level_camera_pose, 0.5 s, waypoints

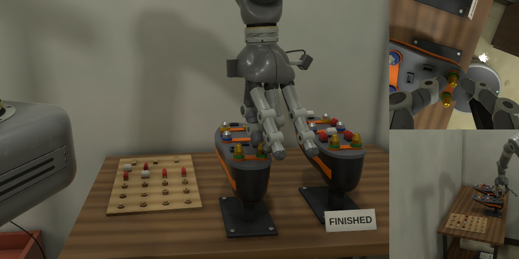R 119 239 689, 2 100 -7, 27 -7 -96, 21, tips 0 -24 176, 30 119 162, 0 20 178, -30 124 157. Base. Camera 427, -1 30 95, 100 3 0
R530560422502600493527493404021t500500500i500500500m500500500r500500500 B500500500

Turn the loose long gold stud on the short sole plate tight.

R530560422507600499599493485020i500503498r500501500
